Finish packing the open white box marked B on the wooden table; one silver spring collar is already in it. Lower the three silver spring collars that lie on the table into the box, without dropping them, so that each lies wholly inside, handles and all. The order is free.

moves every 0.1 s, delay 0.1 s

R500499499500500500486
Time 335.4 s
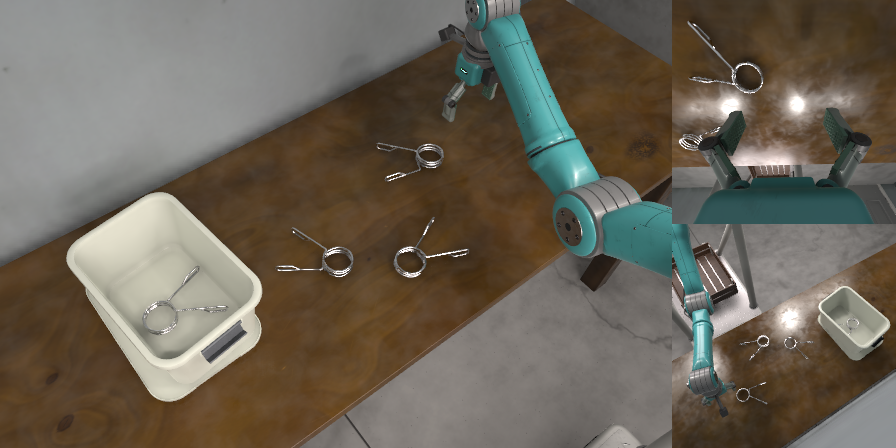C555 R565709471500600500581500559096

R499501499501499501500
R496504499502496502500
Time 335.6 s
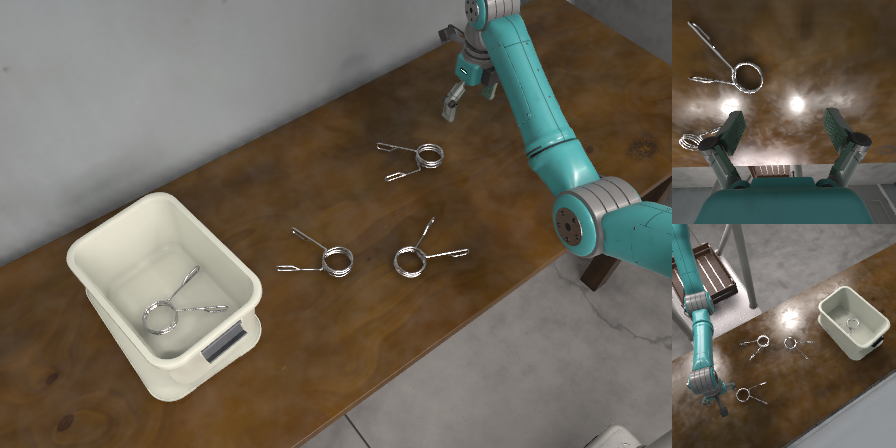C555 R565710471500600500580500559096

R492509496502492503500
R488513491503488504500
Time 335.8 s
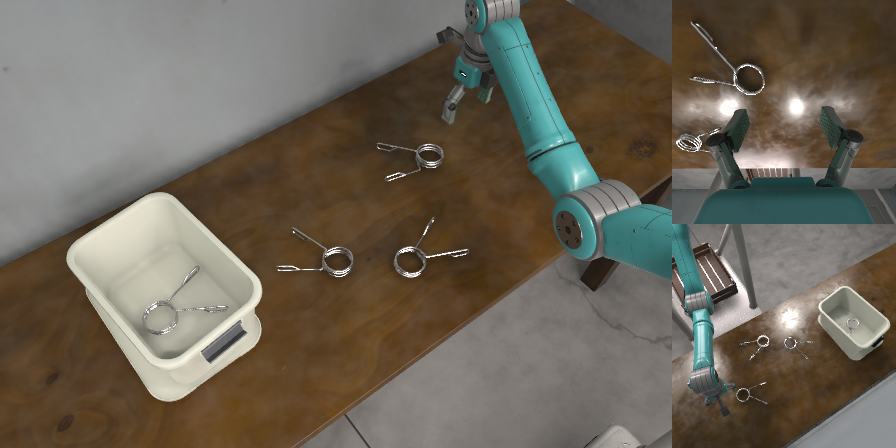C555 R563711471498600501578501563083

R486513484504485504500
R485512477503483505500
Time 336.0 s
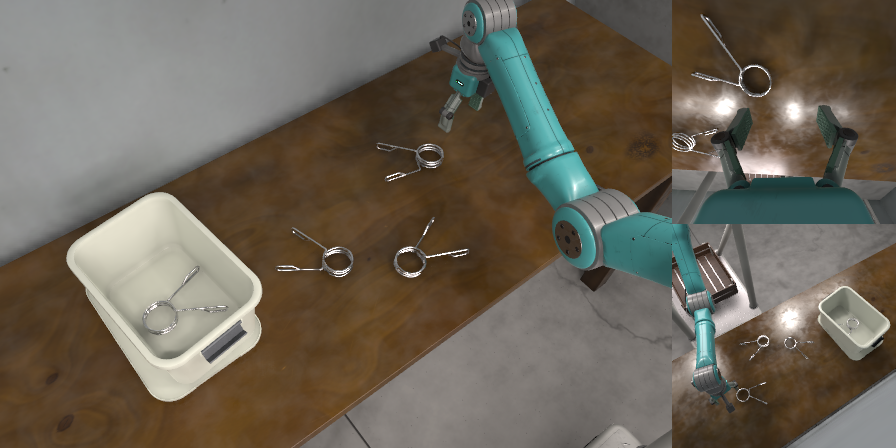C555 R560714469495600503571501570082

R486510473502482505500
R487508470502482504500
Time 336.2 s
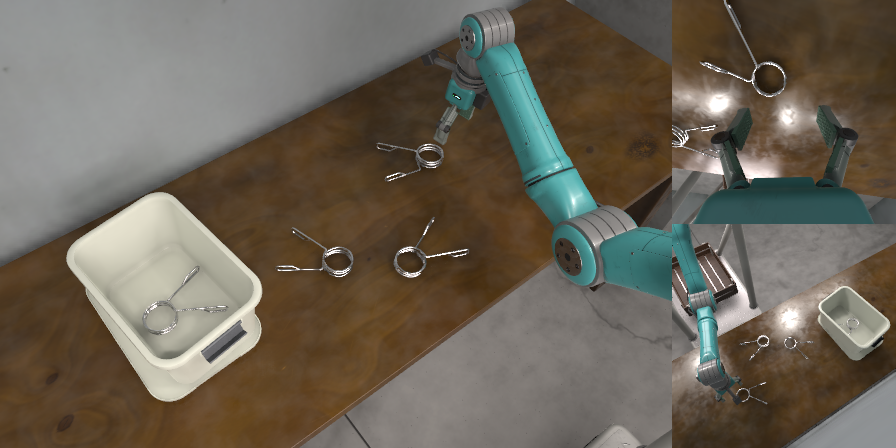C555 R557717463491599505561502579082

R487507468502483504500
R487506467502483504500
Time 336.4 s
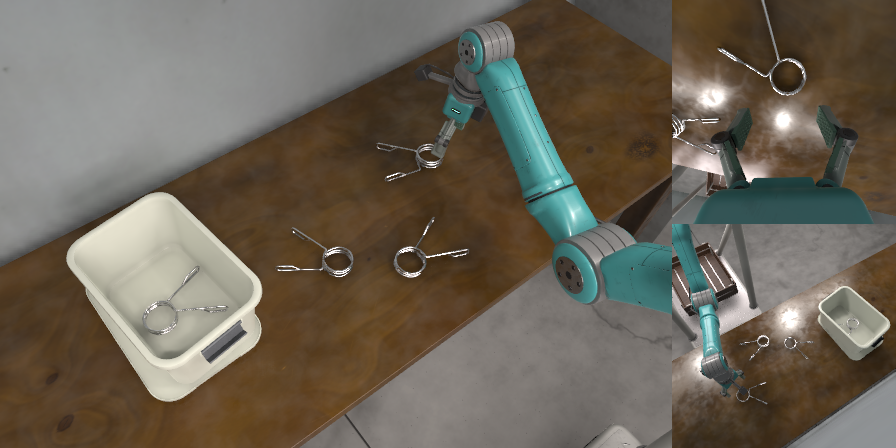C555 R554719457487599505549502587082

R487506467502483504500
R487506466502482504500
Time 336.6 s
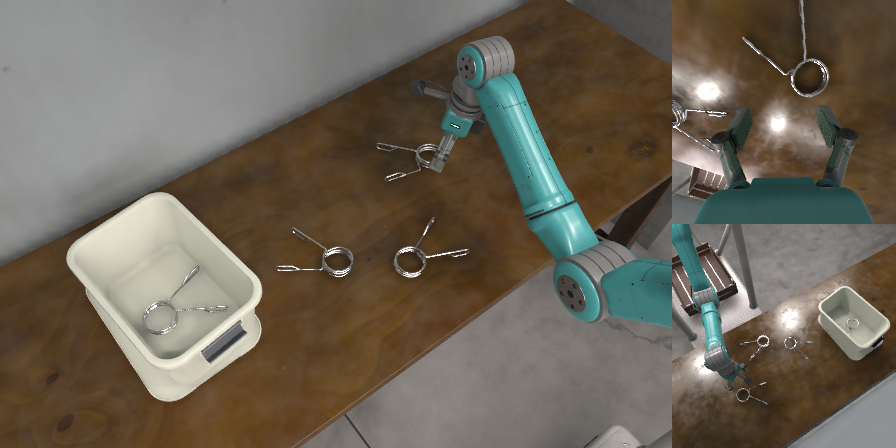C555 R551721449484599505538502593082

R488505465502482503500
R488505465502483504500
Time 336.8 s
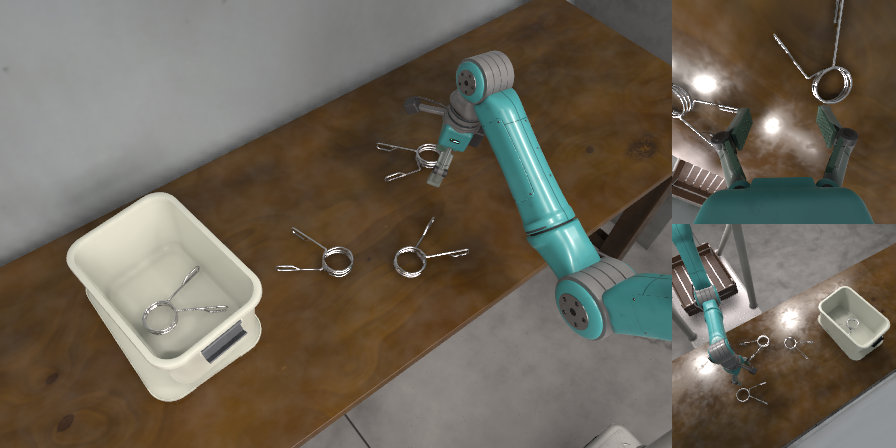C555 R548722442480598504524501597082

R488505465502483504500
R488504465503483504500
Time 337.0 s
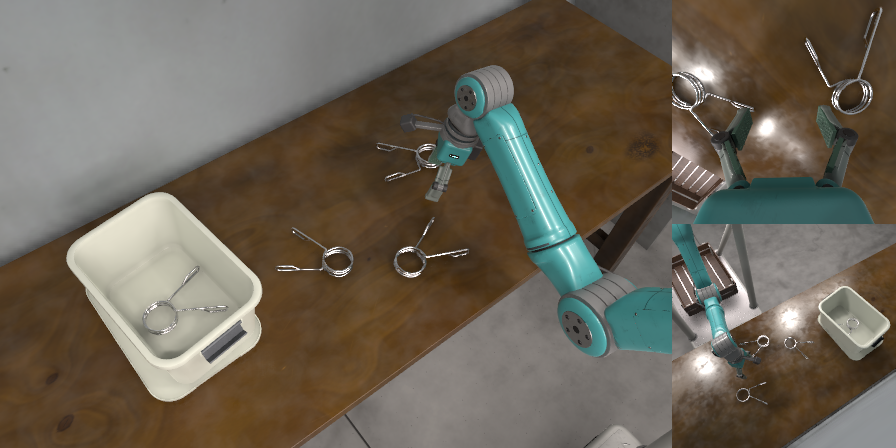C555 R546724434477597503511499599082

R488503464503483504500
R489503464502483503500
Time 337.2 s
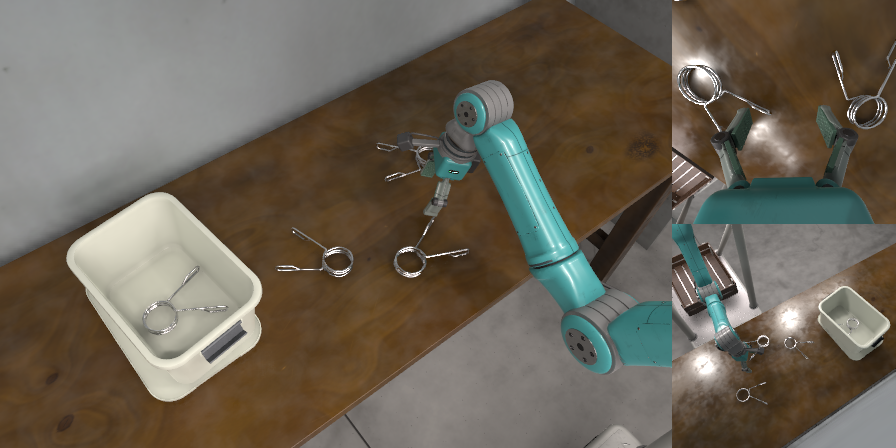C555 R542725424473596502495496600082

R489502464503483503500
R489502464503483504500
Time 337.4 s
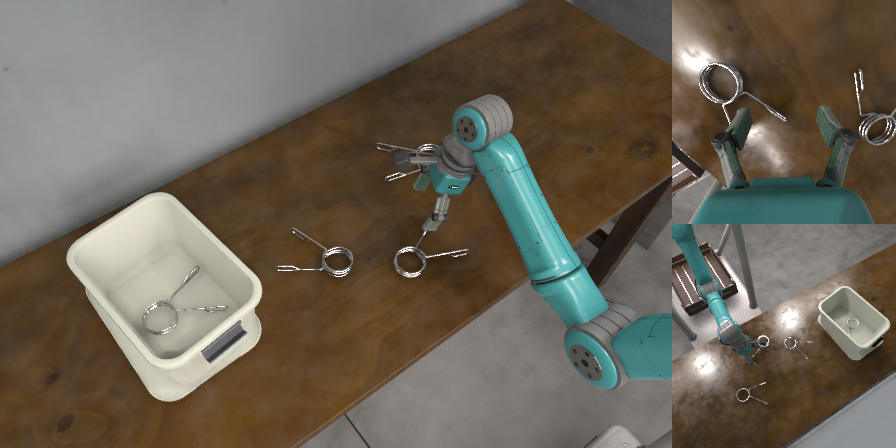C555 R540725419472596501485495599082

R490501464502483504500
R491500467502484503500
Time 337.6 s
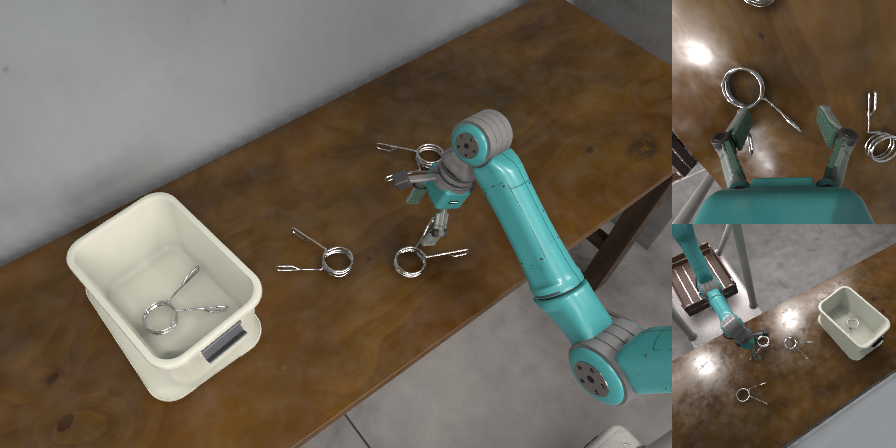C555 R538726411469595500473491596082

R492499472502487502500
R495499478502490502500
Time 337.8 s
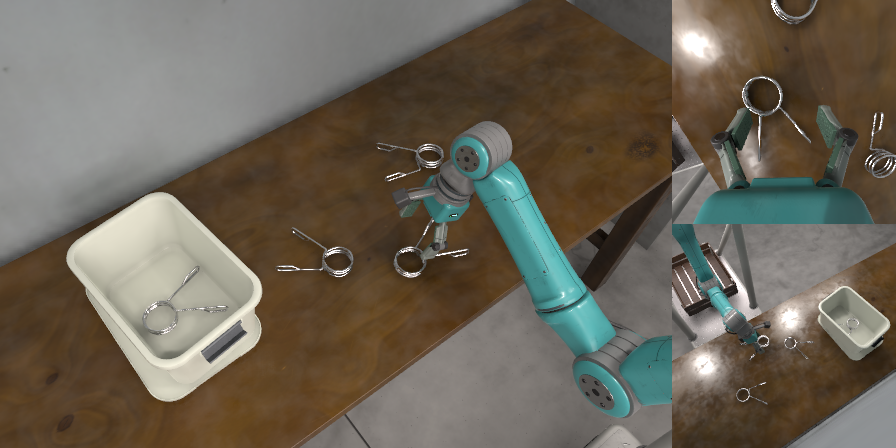C555 R536726404467594498462489592082

R497499485501493501500
R498499490500496501500
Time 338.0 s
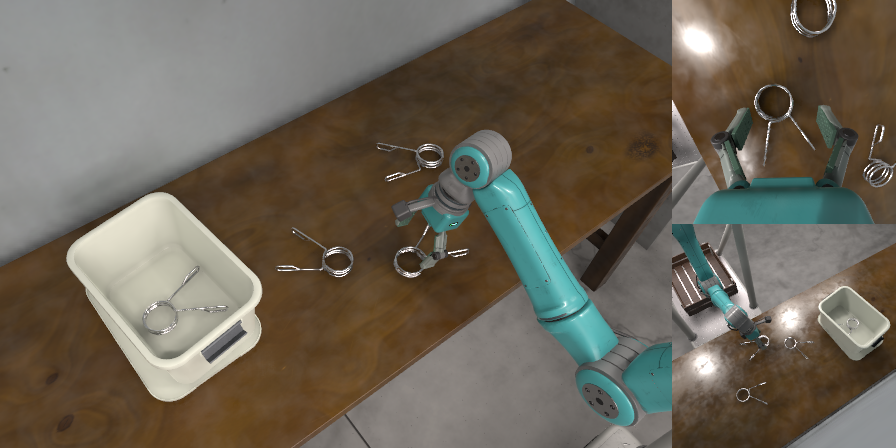C555 R535726400466594497456487589082

R499498495500498501500
R500499498500499500500
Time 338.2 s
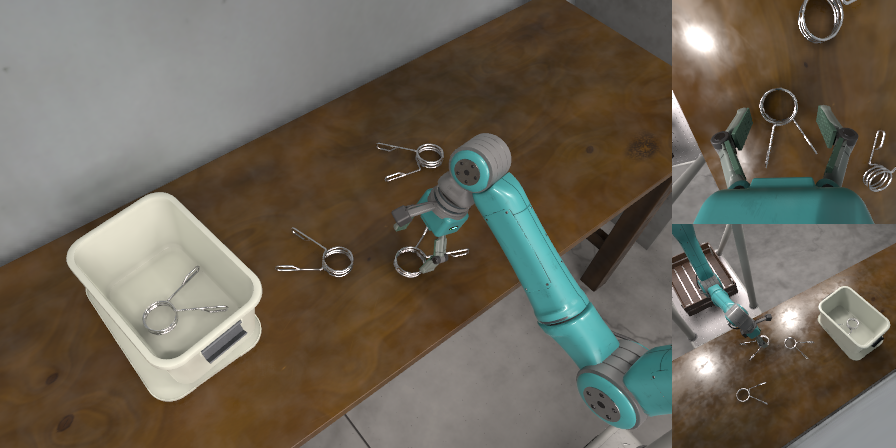C555 R534726398466594496454487588082

hold
hold
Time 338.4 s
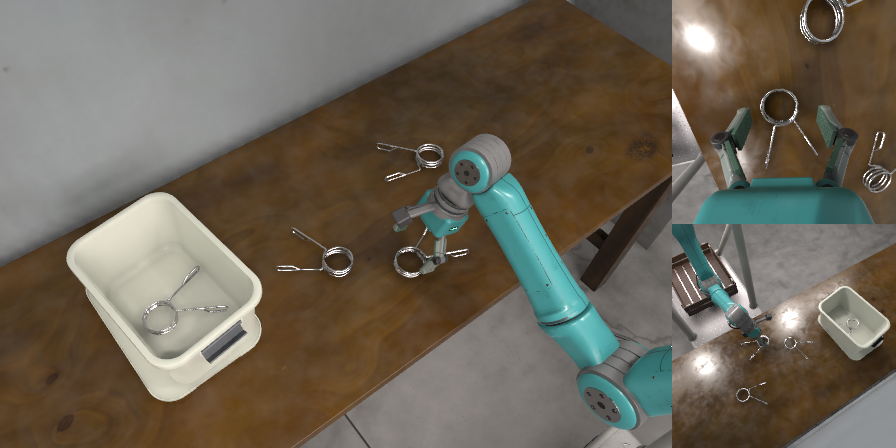C555 R534726398466594496453487587082

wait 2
R501498499
R502497499
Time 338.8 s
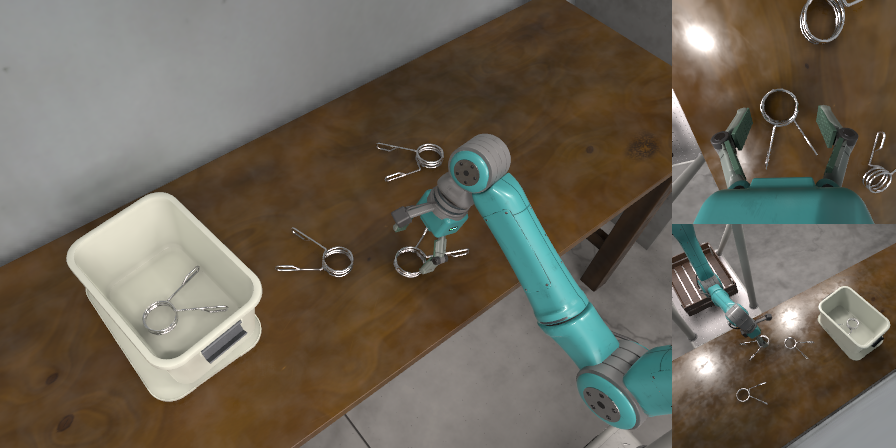C555 R534726398466594496453487588082

hold
hold
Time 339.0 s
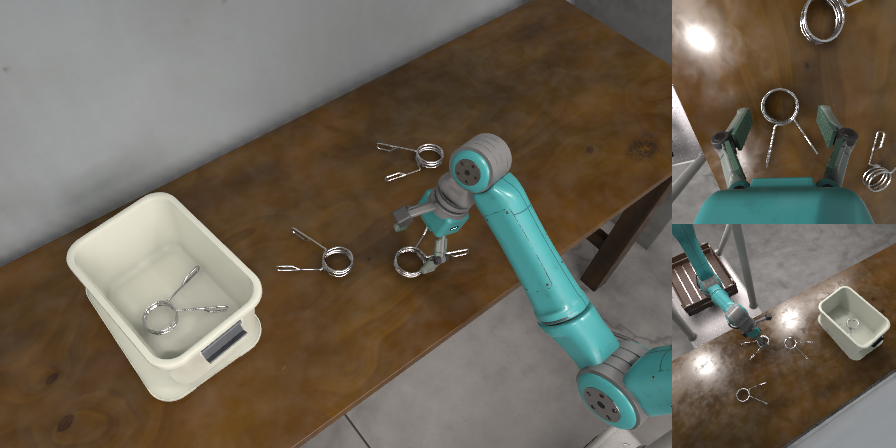C555 R534726398466594496453487588082

R500501499
R501509499498499498500
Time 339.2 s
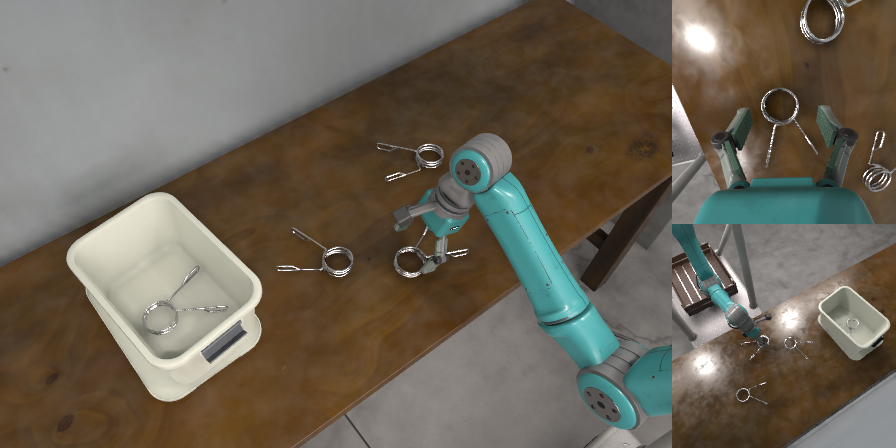C555 R534726398466594496453487588082

R502518499496499496500
R501518500496499496500
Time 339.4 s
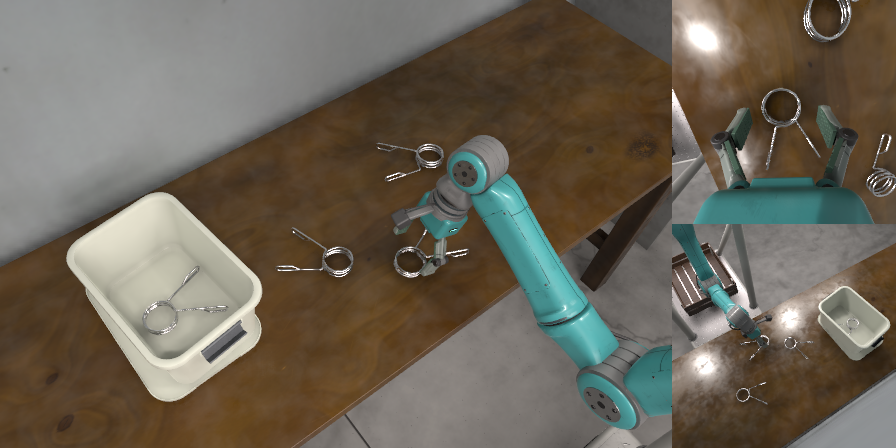C555 R535730398469595493452491587082

R501514499497499497500
R501507499
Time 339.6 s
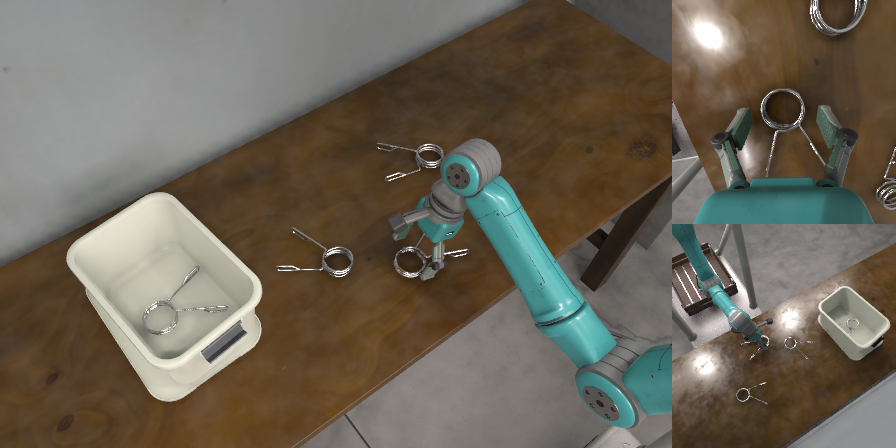C555 R534733398471595491452494587082

R501502499
hold
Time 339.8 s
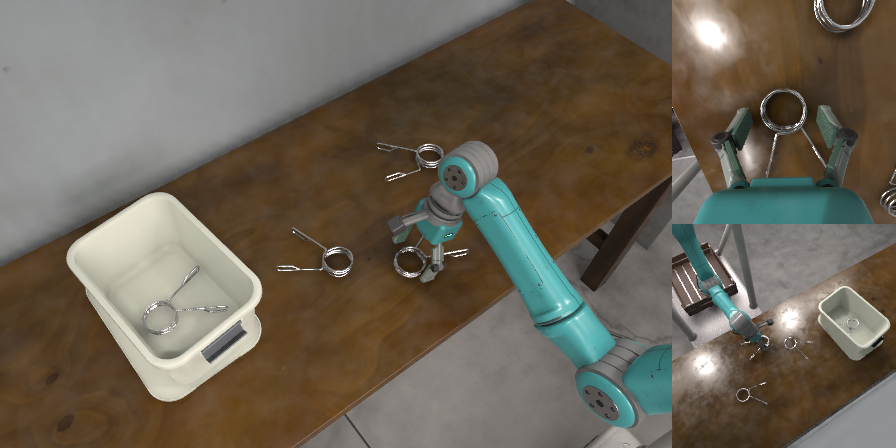C555 R535734398472595490451495587082

hold
R500499499500500500462
hold
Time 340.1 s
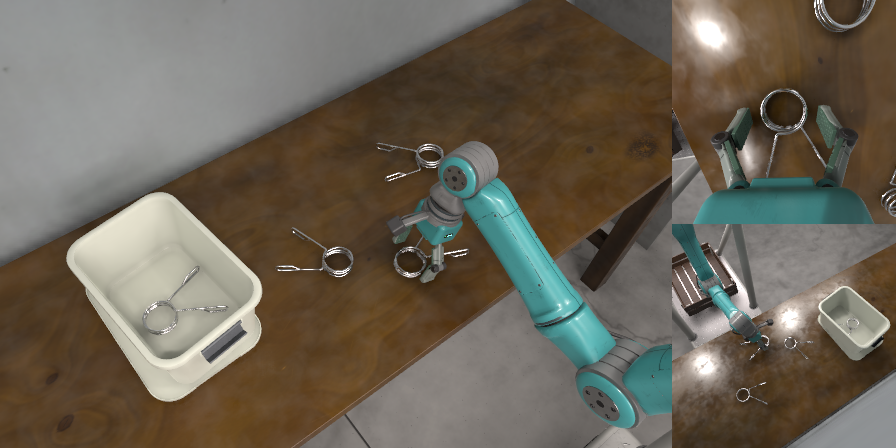C555 R535735397472595490451495587082

R501498500
R501498500
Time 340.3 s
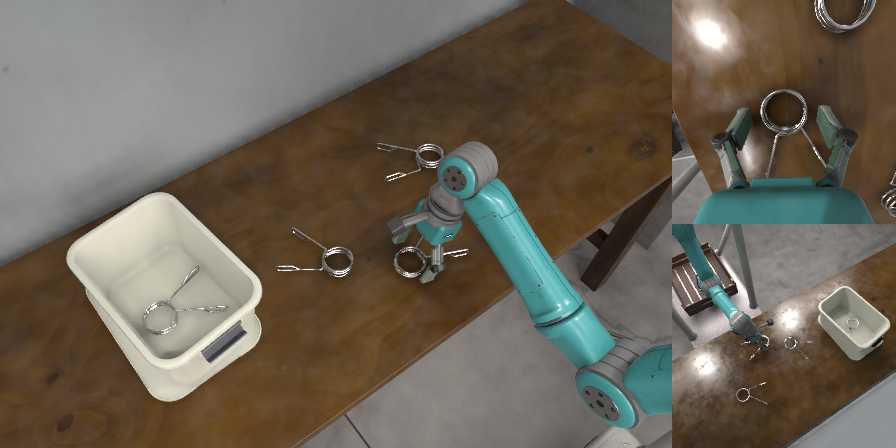C555 R535735397472595490451495587079

hold
hold
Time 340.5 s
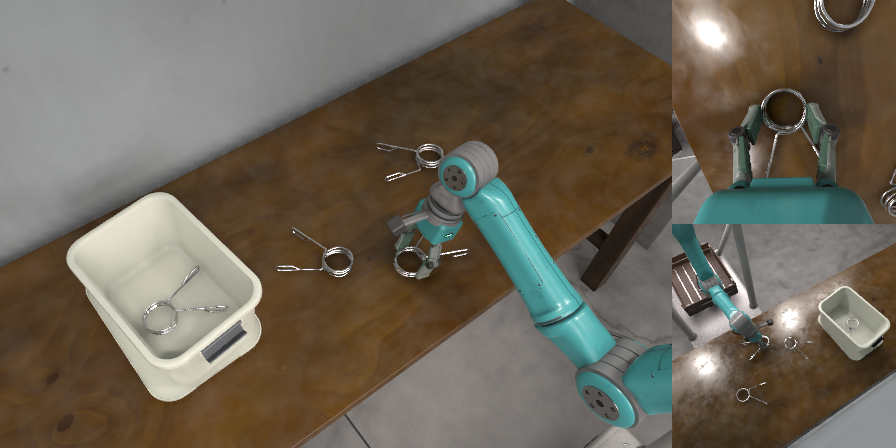C555 R535734398472595490451495587058

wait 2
R500493499501499502500
R498486499503497504500
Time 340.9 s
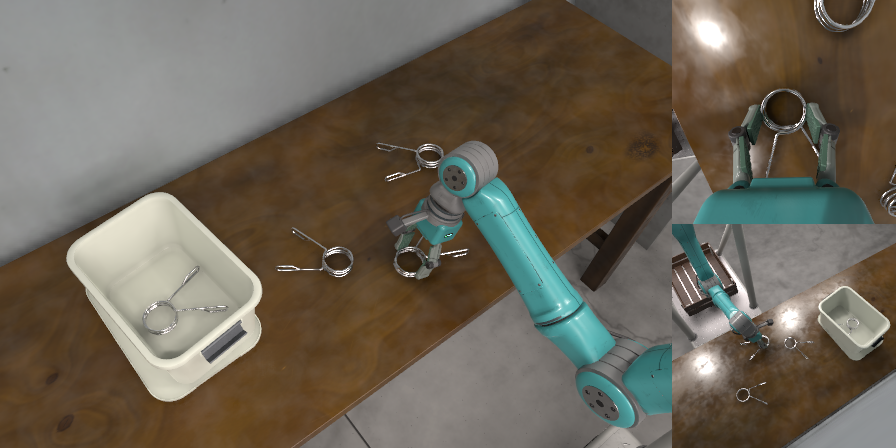C555 R535734397472595490451495587058

R493476497506493506500
R487467495508490508500
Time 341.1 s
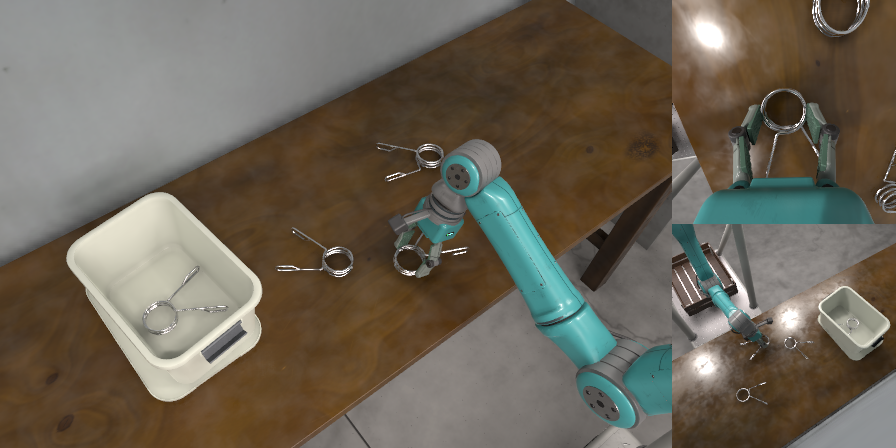C555 R534732397469595491450492586058

R479465492508488508500
R472467489508486507500
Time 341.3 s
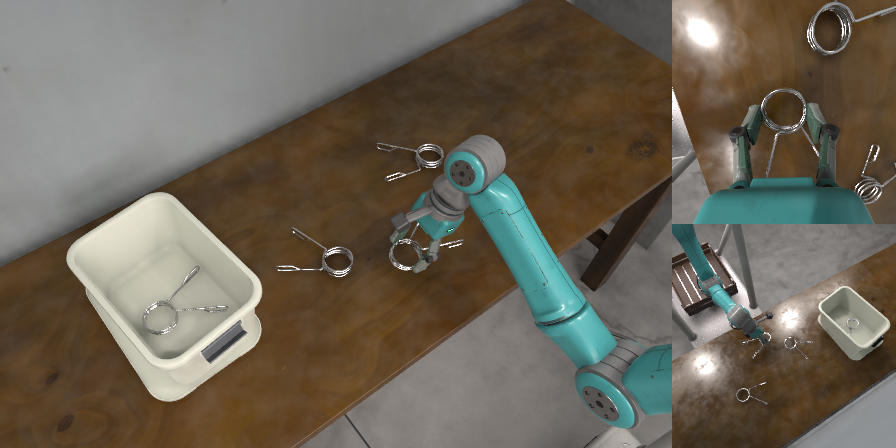C555 R531725396464593494444484581058

R466470485507485505500
R462472484507485504500
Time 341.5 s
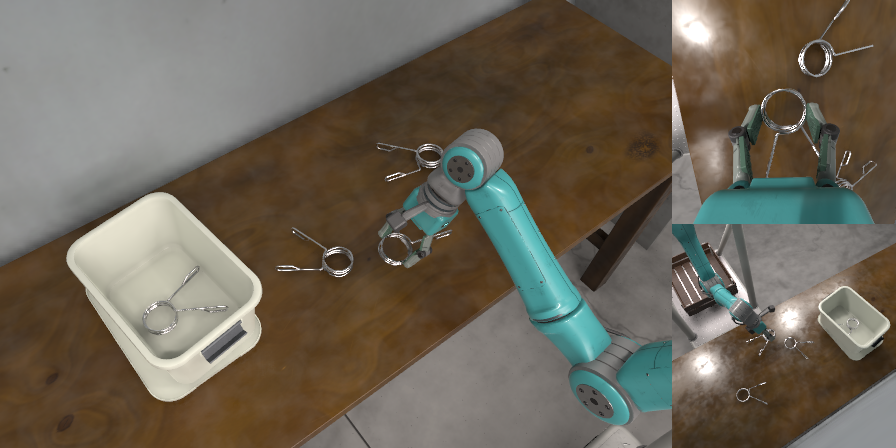C555 R525718394460592496437476574058

R460475483506486503500
R460476482506486503500
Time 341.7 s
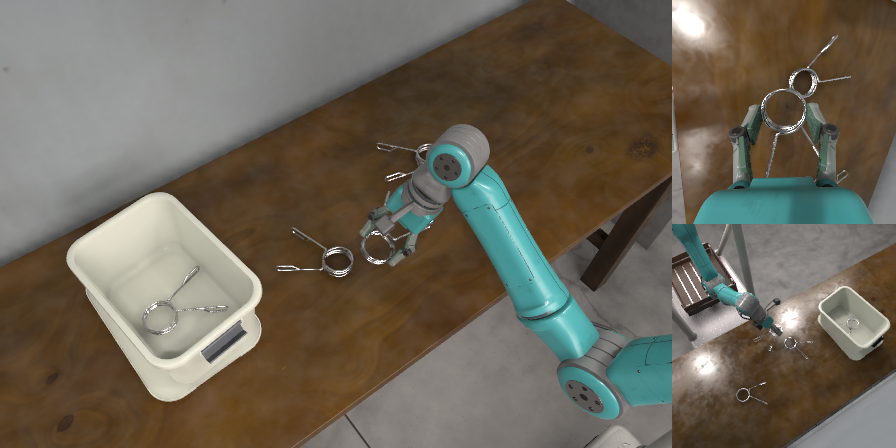C555 R514711390458591496428469562058

R459477481506485503500
R459477481506485502500
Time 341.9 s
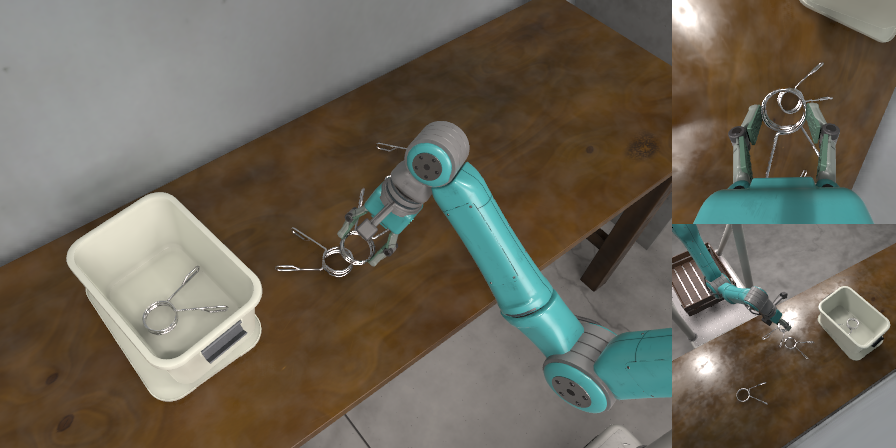C555 R507707387457590496424466555058

R459477481506486501500
R459478481505486501500
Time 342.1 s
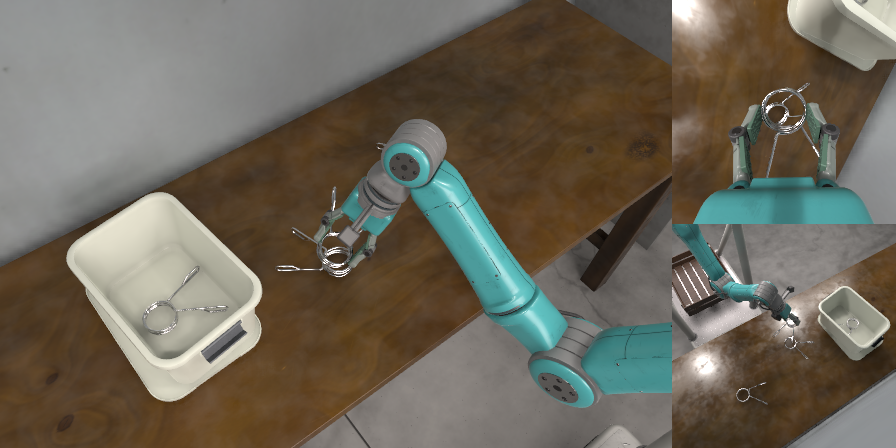C555 R498702383457590495418463544058

R459479480505485501500
R459480480505484501500
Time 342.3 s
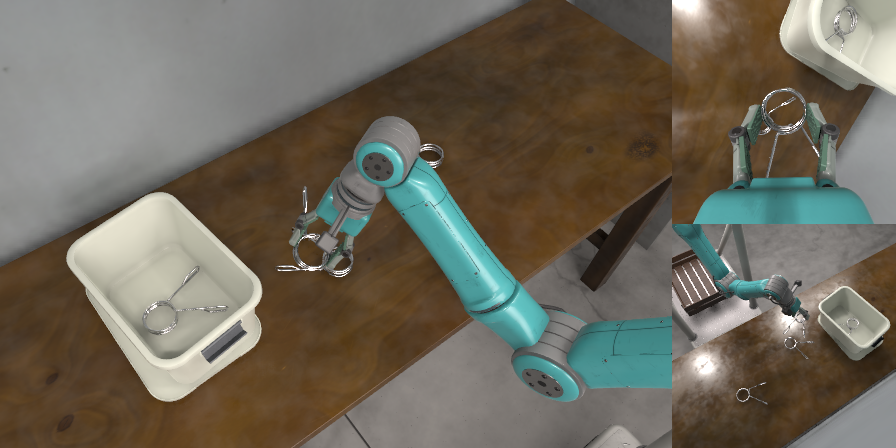C555 R489698378457590494414461534058

R460482479505484500500
R460485478505485499500
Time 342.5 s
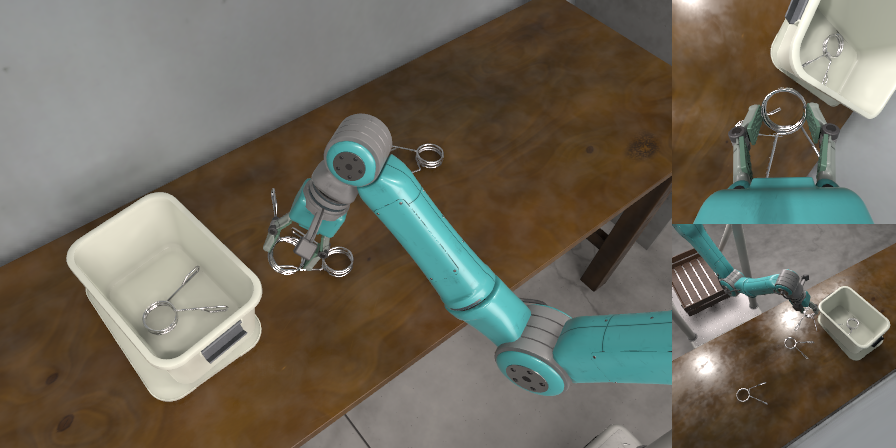C555 R479694374458590492411460521058

R461490477504484498500
R462494478504484497500
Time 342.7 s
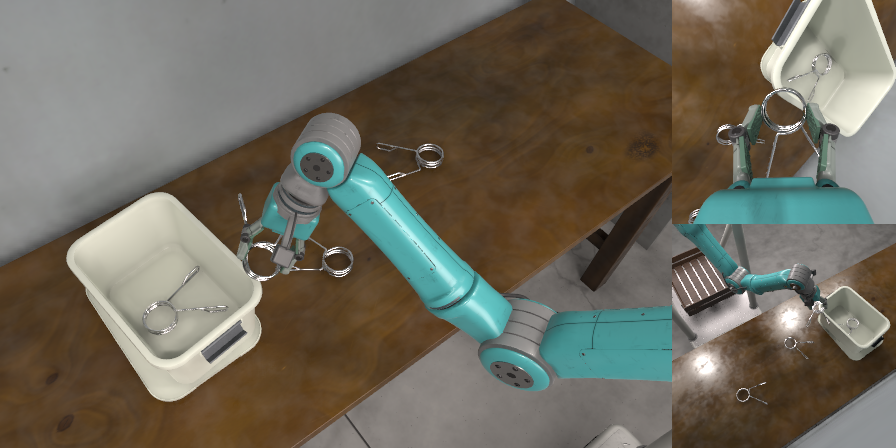C555 R470691369460591490408461509058

R463500479503484496500
R465506479502483496500
